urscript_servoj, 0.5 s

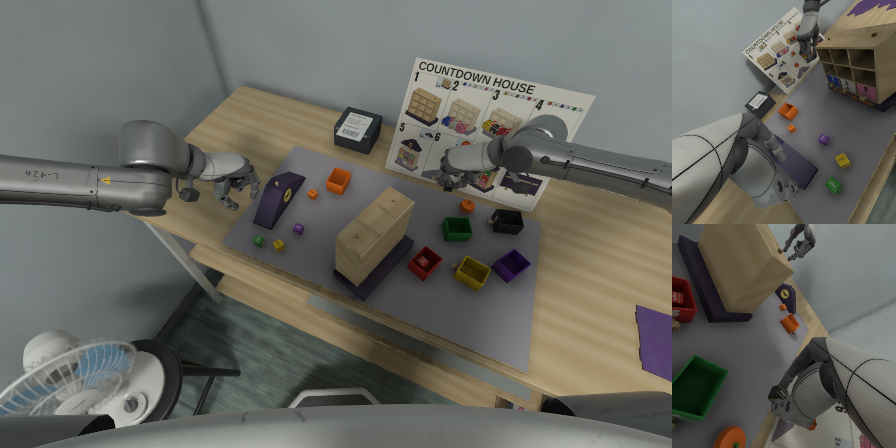R joints 45 67 -63 102 82 -35 -38, 648 -311 90, 25 -8 -96, 31 95 0, 8, tips 16 34 134, 17 67 135, 7 49 68, -11 47 60. L joints 69 69 -98 122 42 -29 46, 572 189 141, -1 0 -100, -67 74 0, 17, tips 15 -27 134, 16 -74 135, 7 -47 80, -11 -44 71. Torso joints 800. Base. Head -2 55. Camera 128 -3 686, 56 -2 -83, -3 -100 0
servoj([0.7812, 1.1707, -1.1019, 1.7877, 1.4278, -0.6063, -0.6562]) # right
rq_move(235) # right
set_thumb([0.016, 0.034, 0.134]) # right
set_index([0.017, 0.067, 0.135]) # right
set_middle([0.007, 0.049, 0.068]) # right
set_ring([-0.011, 0.047, 0.060]) # right
servoj([1.2078, 1.2111, -1.7128, 2.1240, 0.7277, -0.4996, 0.7948]) # left
rq_move(213) # left
set_thumb([0.015, -0.027, 0.134]) # left
set_index([0.016, -0.074, 0.135]) # left
set_middle([0.007, -0.047, 0.080]) # left
set_ring([-0.011, -0.044, 0.071]) # left
set_torso([0.800])
set_base([0.000, 0.000, 0.0000])
set_head([-0.0341, 0.9686])

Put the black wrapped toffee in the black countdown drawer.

servoj([0.6205, 1.3731, -0.9471, 1.7493, 1.9073, -0.6965, -1.2457]) # right
rq_move(255) # right
set_thumb([0.016, 0.044, 0.131]) # right
set_index([0.018, 0.058, 0.133]) # right
servoj([1.2085, 1.2100, -1.7133, 2.1227, 0.7287, -0.5002, 0.7942]) # left
rq_move(215) # left
set_middle([0.007, -0.046, 0.079]) # left
